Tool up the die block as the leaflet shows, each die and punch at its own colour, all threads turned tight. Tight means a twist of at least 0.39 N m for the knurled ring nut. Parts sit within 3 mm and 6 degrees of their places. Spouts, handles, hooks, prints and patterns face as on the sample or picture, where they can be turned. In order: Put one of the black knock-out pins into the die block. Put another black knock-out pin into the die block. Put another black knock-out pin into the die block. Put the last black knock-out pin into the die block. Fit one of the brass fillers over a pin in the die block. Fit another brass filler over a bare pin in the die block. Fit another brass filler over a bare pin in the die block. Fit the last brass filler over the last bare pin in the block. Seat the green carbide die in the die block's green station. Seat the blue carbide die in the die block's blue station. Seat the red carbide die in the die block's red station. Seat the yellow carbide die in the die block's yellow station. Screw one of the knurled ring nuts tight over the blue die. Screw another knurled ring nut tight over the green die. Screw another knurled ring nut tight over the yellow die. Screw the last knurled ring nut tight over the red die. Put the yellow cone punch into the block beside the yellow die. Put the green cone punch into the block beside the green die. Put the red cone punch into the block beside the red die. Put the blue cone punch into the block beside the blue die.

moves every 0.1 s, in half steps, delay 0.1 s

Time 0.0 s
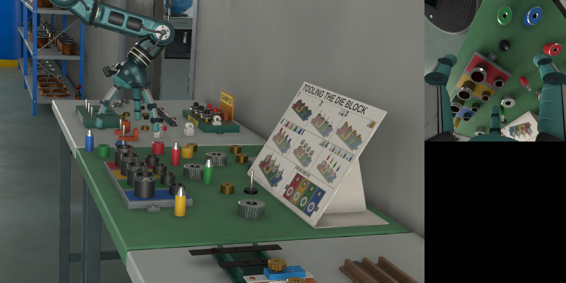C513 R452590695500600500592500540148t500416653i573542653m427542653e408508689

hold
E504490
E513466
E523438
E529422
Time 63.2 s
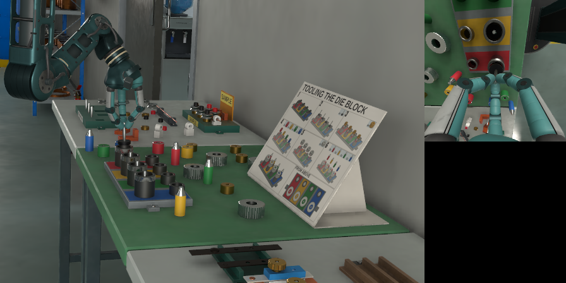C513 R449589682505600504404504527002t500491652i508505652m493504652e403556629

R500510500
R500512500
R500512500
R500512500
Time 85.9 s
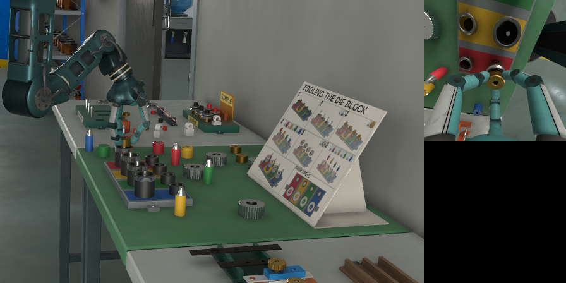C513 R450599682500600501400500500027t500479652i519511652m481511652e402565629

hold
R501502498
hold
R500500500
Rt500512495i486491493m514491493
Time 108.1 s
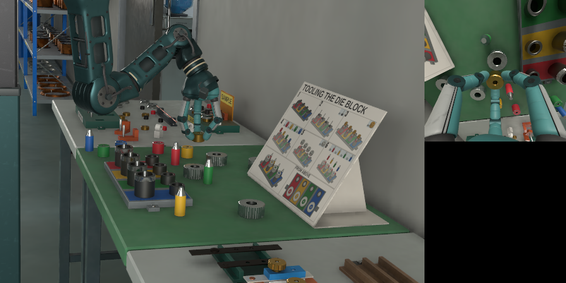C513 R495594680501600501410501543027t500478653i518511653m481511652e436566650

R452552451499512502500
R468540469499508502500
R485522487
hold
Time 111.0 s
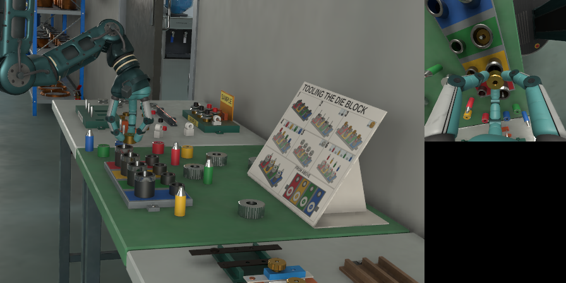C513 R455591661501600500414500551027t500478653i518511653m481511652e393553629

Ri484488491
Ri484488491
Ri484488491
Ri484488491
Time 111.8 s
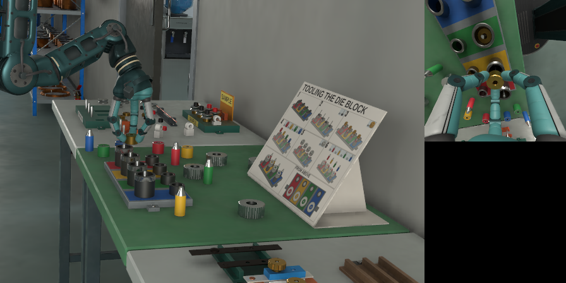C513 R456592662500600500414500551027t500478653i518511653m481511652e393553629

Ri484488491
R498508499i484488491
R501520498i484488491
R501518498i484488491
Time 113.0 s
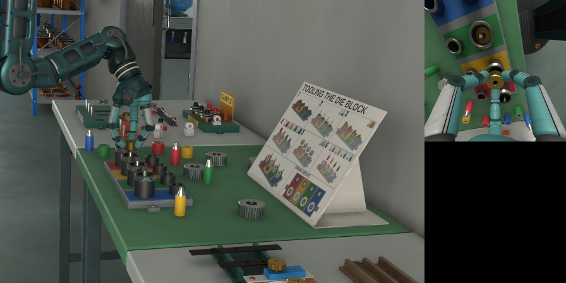C513 R456596662500600500414500551027t500479652i518511653m481511652e392553628

R500510500i484488492
R500510500i484488491
R500512500i484488491
R500512500i484488491
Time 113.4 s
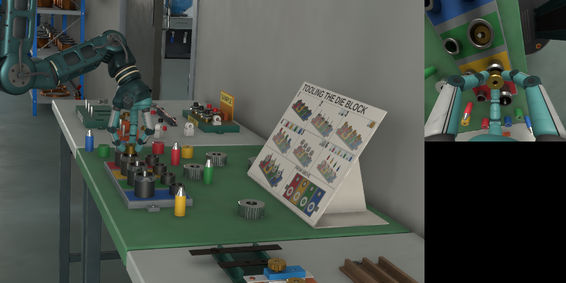C513 R456598662500600500414500551027t500479652i519511653m481511652e392553628

R500510500i484488491
R498508499i484488491
Ri484488491
R500502500i485488491
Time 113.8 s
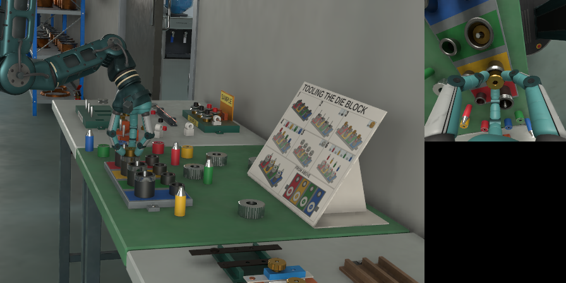C513 R455600662500600500414500551027t500479652i518511653m481511652e392553628

Ri485488491
Ri485488491
Rt500509496i490492495m510495495
Rt500502499i497498499m502499499
Rt500499500i501500500m499500500
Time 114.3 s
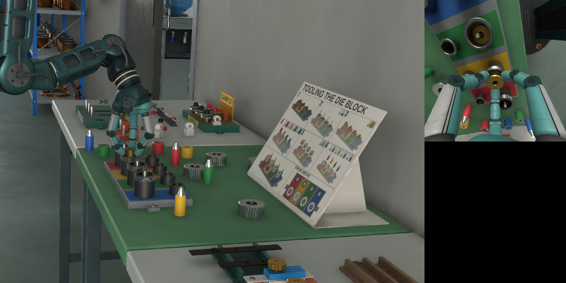C513 R455601662500600500414500551027t500478652i518511652m481511652e392553628

R500500500t500499500i501501500m499501500
Rt500499500i502501500m499501500
Rt500498500i502501501m498501500
Rt500494500i508504500m494503500
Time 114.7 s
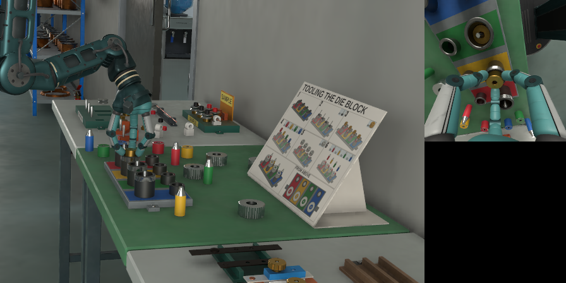C513 R456601662500600500414500551031t500476653i520511652m478512652e392553628

Rt500493500m495503500
hold
hold
hold
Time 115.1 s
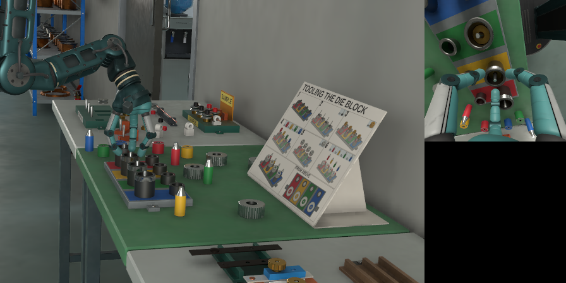C513 R456601662500600500414500551045t500469653i526515652m474515652e392553627

R500498500
R500492500
R499480502
R499470508
R495472522500498500500
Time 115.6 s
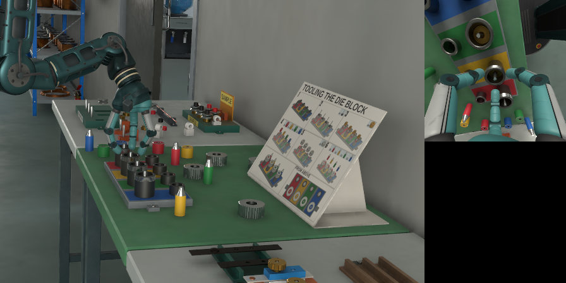C513 R455599662500600500414500551046t500469653i527516652m473515652e392553628

R489478541500494500500
R480482569500490500500
R471488592500488500500
R466494602500486500500
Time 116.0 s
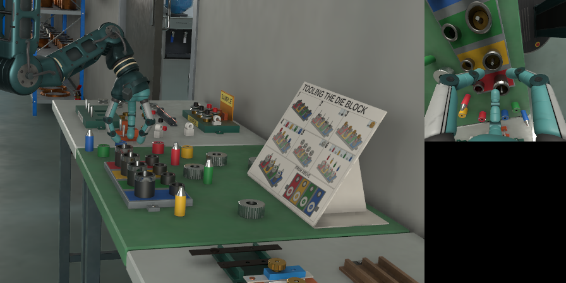C513 R453594671501600500412500547046t500469653i527516652m473515652e396553630

R462500601499486502500
R458508600501488503500
R455514597501488503500
R451518594502488501500
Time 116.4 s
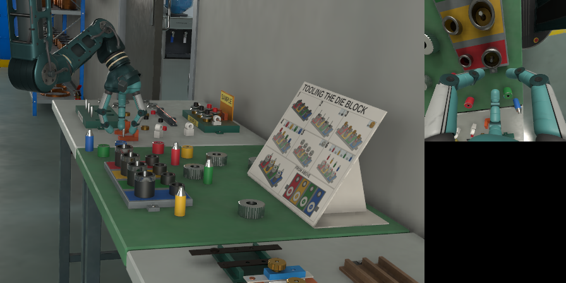C513 R445594692500600500408500539046t500469653i527516652m473515652e402553641

R448522591502488501500
R451528583502488501500
R459534571500490500500
R472536548500492500500
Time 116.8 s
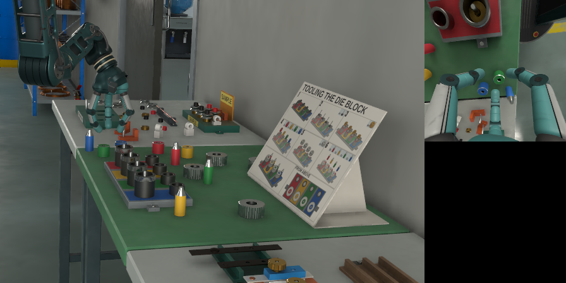C513 R435598711500600500405500531046t500469653i527516652m473515652e404551653

R486530525
R495516509
hold
hold
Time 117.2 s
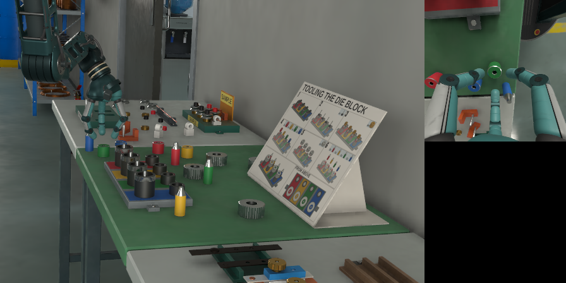C513 R431604718501600499404501527046t500469653i527516652m473515652e403550658

R501510498
R501522498
R503536497
R503542499
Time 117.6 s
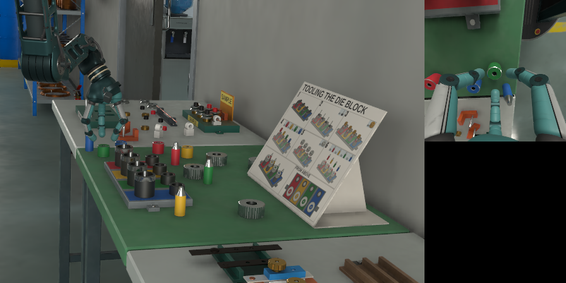C513 R431606718500600500404500527046t500469653i527516652m473515652e403550657

R501534498
R500520500
hold
hold
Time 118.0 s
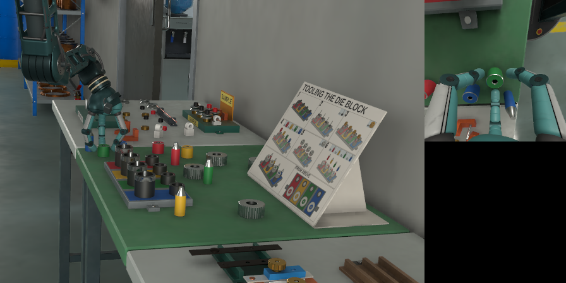C513 R431613717500600500404500527046t500469653i527516652m473515652e403550657

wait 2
Rt500503500i498499500m502499500
Rt500505500i496498500m504498500
Rt500505500
Rt500505500i496498500m504498500
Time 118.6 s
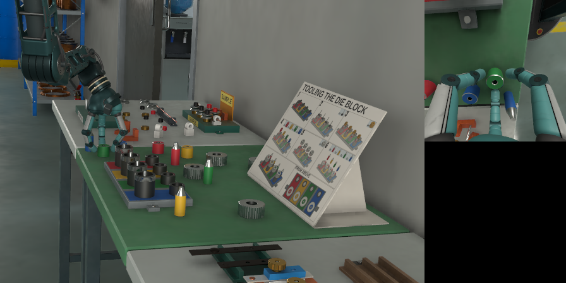C513 R431613717500600500404500527042t500471653i526515652m475515652e403550657

Rt500505500i496498500m504498500
Rt500505500i496498500m504498500
Rt500499500i496498500m504498500
Rt500501500i499499500m501500500
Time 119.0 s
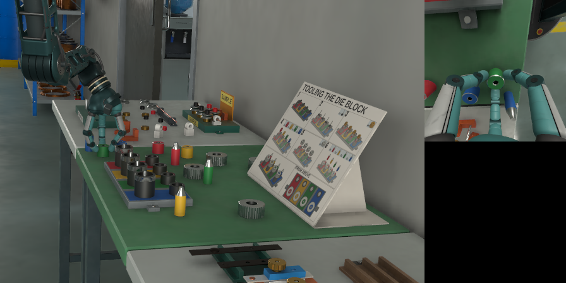C513 R431613717500600500404500527031t500477653i522512653m479512652e403550657

Rt500507497i492496497m507496497
Rt500514495i485492493m514492493
Rt500514494i483490491m516491491
Rm516491492
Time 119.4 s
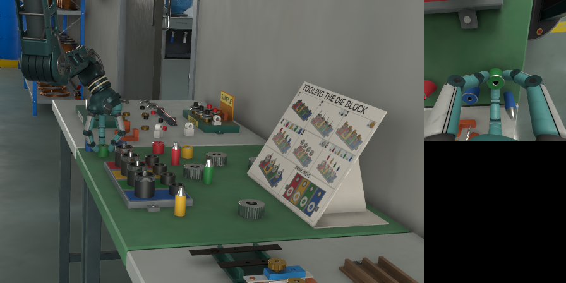C513 R431613717500600500404500527028t500479652i520511652m480511652e403550657

hold
Rm516491492
hold
R500496500
R501476498
R504454493502502501500
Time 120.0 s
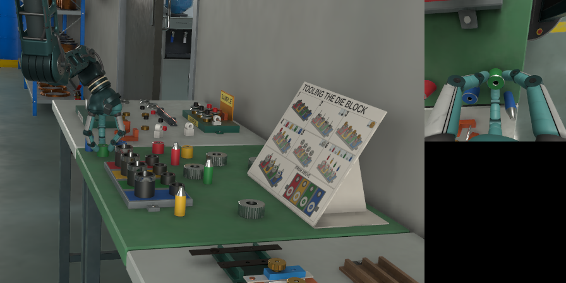C513 R431613717500600500404500527027t500479652i520511652m481511652e403550657

R517436472502508501500
R531426447502514501500t500514494i482491491m517491491
R541426429502516501500t500514493i481490490m518490490
R545434418502516501500i481490490m518490490
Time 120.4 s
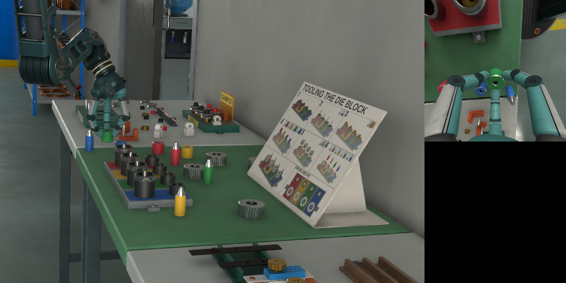C513 R436599710500600502406500534027t500479652i520511652m481511652e404551653

R545446411500518500500i481490490
R546454408500518500500
R545468403500518500500i481491490m518491491
R543480398498520499500i481491490m518491491
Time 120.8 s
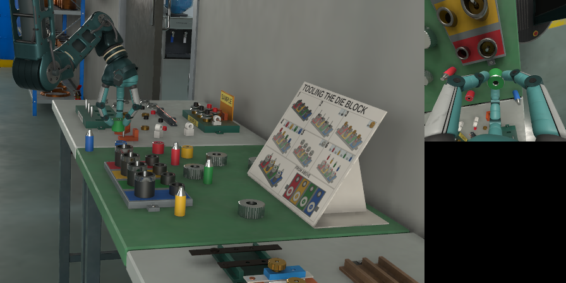C513 R445588692500600503411498545027t500479652i520511652m481511652e403553643

R540492393496520499500t500514494i481491490m518491491
R540498393496520499500i481491490m518491491
R538500393498520499500i481491490m518491491
R536502394498520499500i481491490m518491491
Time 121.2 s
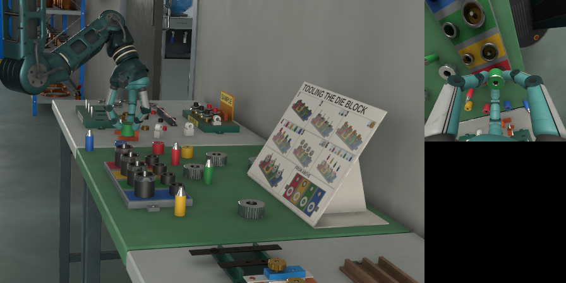C513 R454587669500600502418499558027t500479652i520511652m481511652e399553634

R534506393496522499500i481491490m518491491
R533510397496520499500i481491490m519491491
R525514420496516499500i481491490m519491491
R516516449496510499500i481491490m519491491
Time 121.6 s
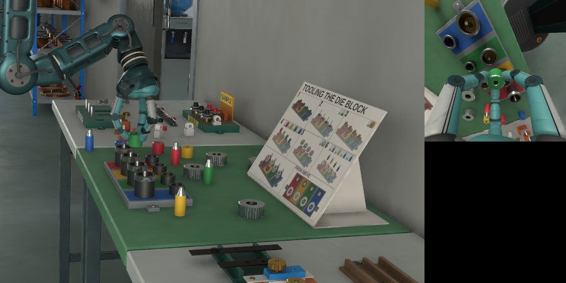C513 R460588647500600501428499569027t500479652i520511652m481511652e393553631

R508518473i481491490m519491490
R504518489i481491490m519492490
R501512498i481492490m519492490
Ri481492490m519492490
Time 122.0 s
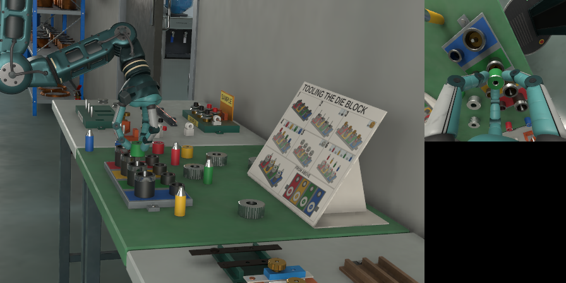C513 R462592642500600500430500571027t500479652i520511652m481511652e391553631

R500500500i481492490m519492490
Ri481492491m519492491
R500500500i481492491m519492491
R500504500i481492490m519492490
R499508502i481492490m519492490
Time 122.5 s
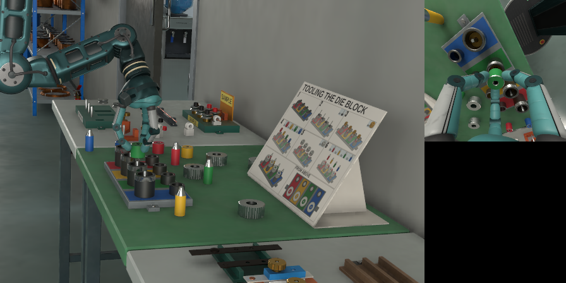C513 R462593642500600499430501571027t500479652i519511652m481511652e391553631

R499510502i481492490m519492490
R502510501i481492490m519492490
R500510500i481492491m519492491
R500510500i481492491m519492491
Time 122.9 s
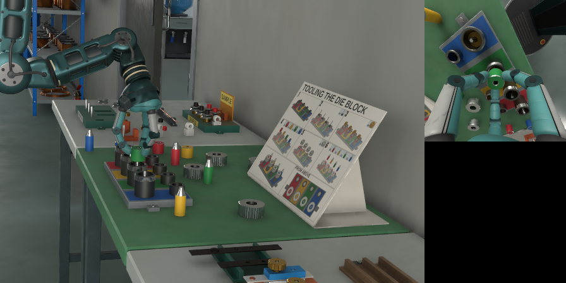C513 R462595642500600499430501571027t500479652i519511652m481511652e390553631

R500510500i481492490m519492490
R500510500i480492490m519492490
R500510500i480493490m519492490
R500510500i480493490m519492490
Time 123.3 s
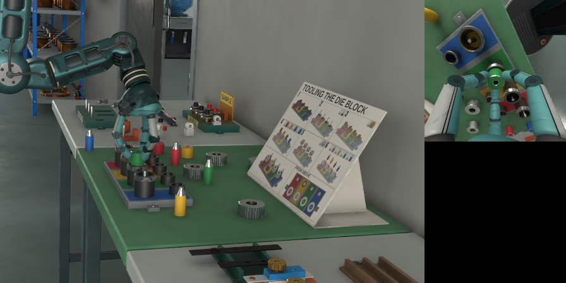C513 R462598642500600499430501571027t500479652i519511652m481511652e390553631

R500510500i480493490m519493490
R500510500i480493490m519493490
R500510500i480493491m519493491
Ri480493490m519493491
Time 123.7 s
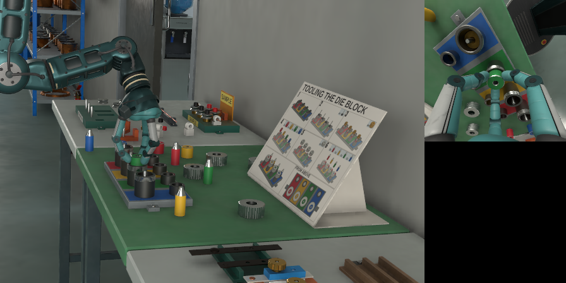C513 R462600642500600499430501571027t500479652i519511652m481511652e389553630

Ri480493490m519493491
Ri480493490m519493491
Ri480493490m519493491
R500500500t500510496i487495494m513495495
Rt500502499i497499499m503499499
R500498500t500499500i501500500m499500500
Rt500499500i501501500m499501500
Rt500498500i501501500m499501500
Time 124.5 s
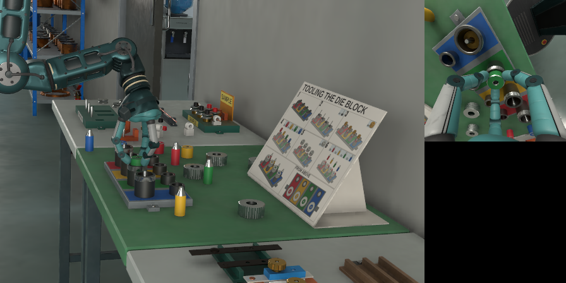C513 R462601642500600499430501571030t500477652i521512652m480512652e389553630

Rt500498500i502501500m498501500
Rt500493500i505503500m495503500
Rt500493500i505503500m495503500
hold
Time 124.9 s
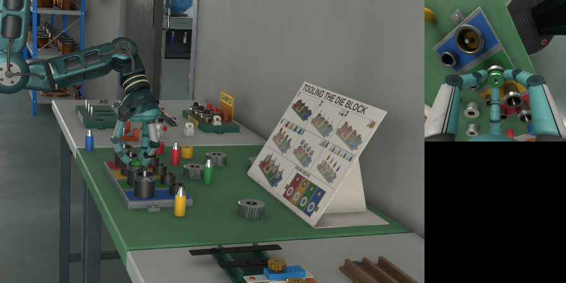C513 R462600642500600499430501571037t500474652i523514652m477513652e389553630

Rm498501500
hold
R500498500
R500494500
R499480502
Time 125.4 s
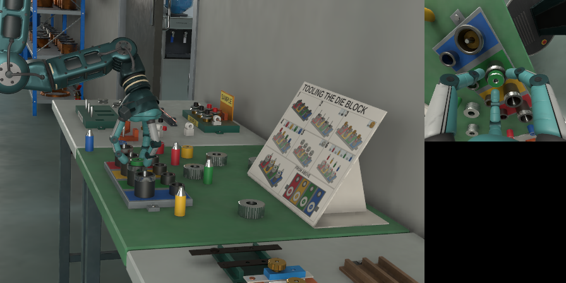C513 R462600642500600499430501571046t500469652i527516652m473515652e389553630

R500470506500498500500
R503472518500494500500
R504480535499488502500
R505486564499476502500
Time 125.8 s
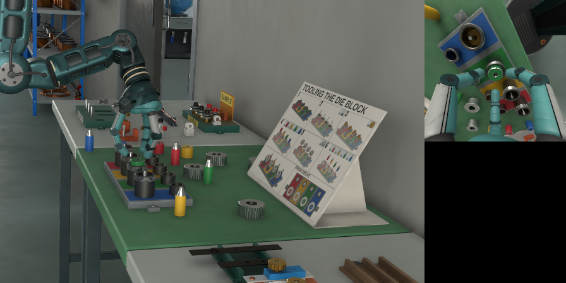C513 R462595644501600499428501570046t500469652i527516652m473515652e391553631

R503490589501468504500
R500494601501464504500
R498496606501464503500
R493500607501464503500
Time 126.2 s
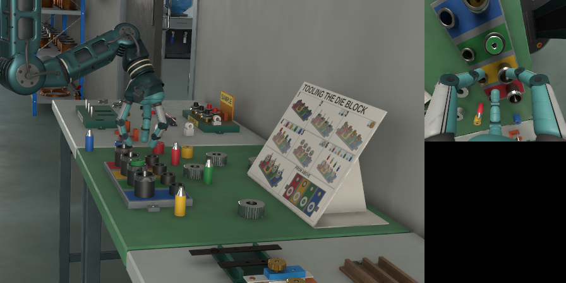C513 R463593660499600499416499554046t500469652i527516652m473515652e398553633

R488500605501466503500
R483500601501468503500
R478500602502468501500
R474502601502466501500
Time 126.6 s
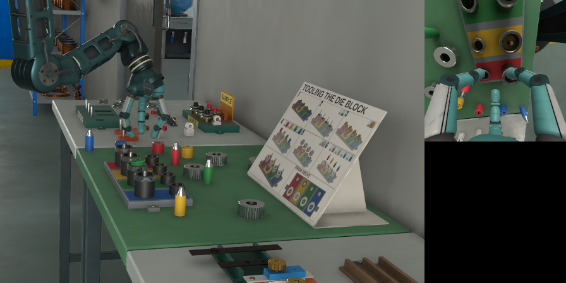C513 R460593683498600498405498531046t500469652i527516652m473515652e404553640

R471504600502468501500
R467506599503468499500
R463508597503468499500
R457510596504468499500
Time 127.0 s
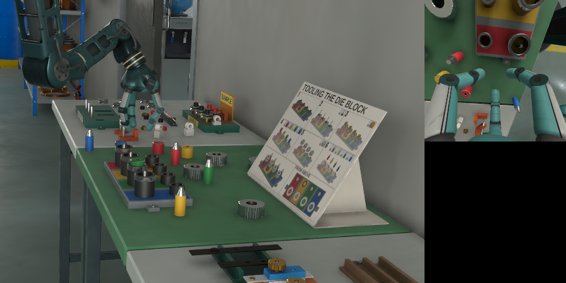C513 R454594704499600498400499508046t500469652i527516652m473515652e408552650

R456516593504470499500
R455528589503470499500
R459538577503474499500
R468540555502480501500
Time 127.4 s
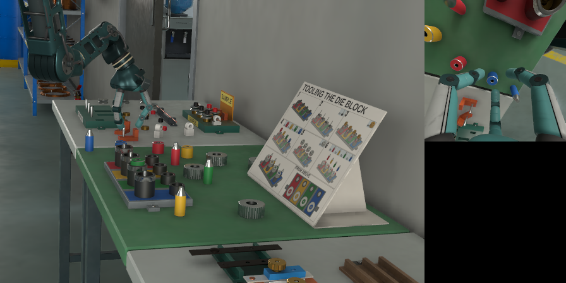C513 R445598723500600499401500485046t500469652i527516652m473515652e408549659

R482532530502488501500
R492518512
hold
hold
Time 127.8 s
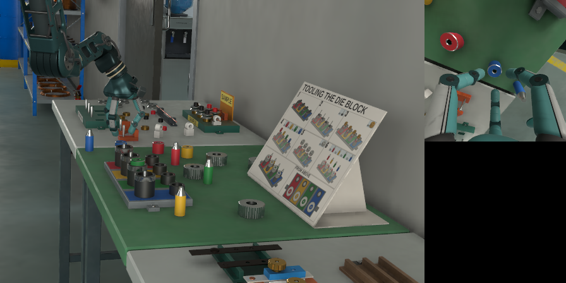C513 R441604732500600499403500475046t500469652i527516652m473515652e407548664

hold
hold
R503510499
R506520495
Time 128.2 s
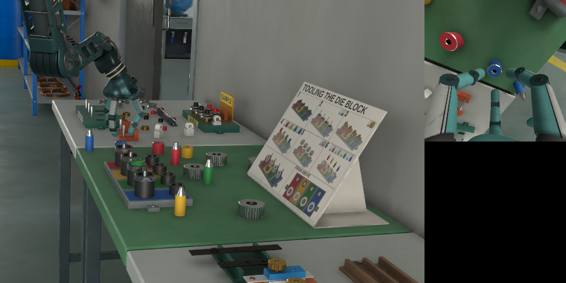C513 R441604732500600500403500475046t500469652i527516652m473515652e407548663

R506534495
R503542497
R501536498
R500520500
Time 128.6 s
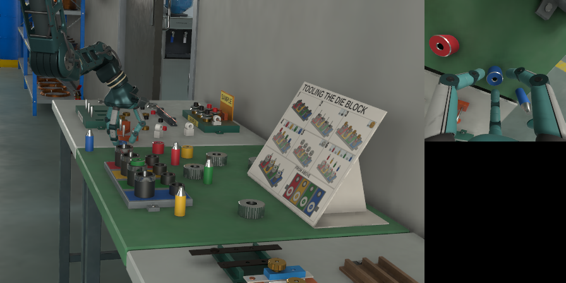C513 R441612731500600499403500476046t500469652i527516652m473515652e407548663

hold
R500502500
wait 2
Rt500503500i498499500m502499500
Rt500505500i496498500m504498500
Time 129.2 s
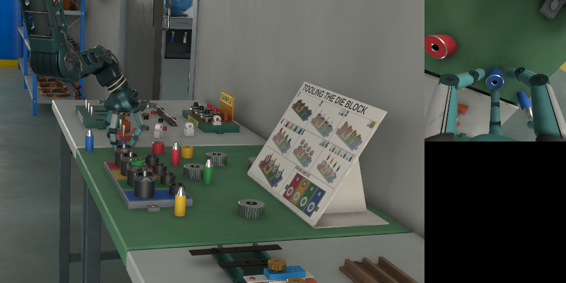C513 R442613731500600500403500476046t500469652i527516652m473515652e407548663

Rt500505500i496498500
Rt500505500i496498500m504498500
Rt500505500i496498500m504498500
Rt500505500i496498500m504498500
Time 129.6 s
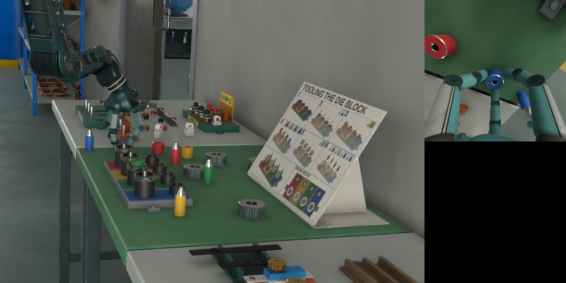C513 R442613731500600500403500476035t500475652i523513652m478513652e407548663

Rt500499500i496498500m504498500
Rt500501500i499500500m501500500
Rt500507498i493496497m507496497
Rt500513495i486492493m514492493
Rt500516492i481489489m519489489
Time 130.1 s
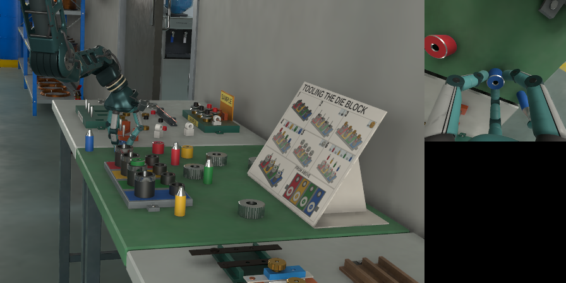C513 R441613731500600500403500476029t500478653i520512653m480512653e407548663

Rt500515493
Rm518490490
Rt500514494
hold
R500494500
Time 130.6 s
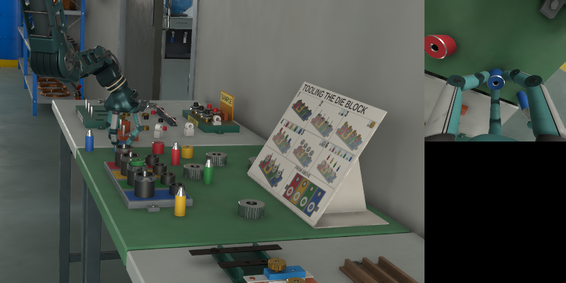C513 R441614731500600500403500476027t500479652i519511652m481511652e407548663

R501478498
R503458490503502499500
R512440470505512497500
R521430446508520496500
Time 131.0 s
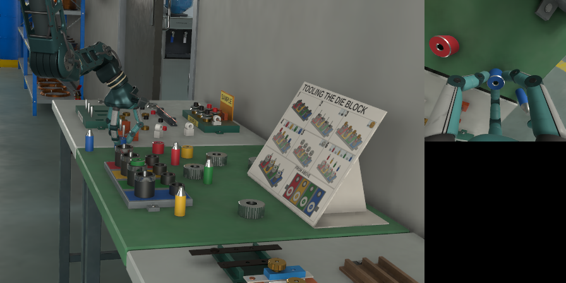C513 R442610730500600500403500476027t500479652i519511652m481511652e407549662

R529434423508524496500
R533446410508526496500
R534456406508528496500
R535462404506528495500
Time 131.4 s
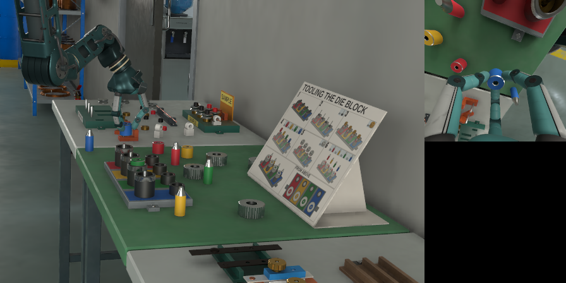C513 R447597716504600506400504492027t500479652i519511652m481511652e405552650

R535468402504528495500
R536474400503528497500i482491491m518491491
R532482399503528499500
R531490396503530499500i482491491m518491491
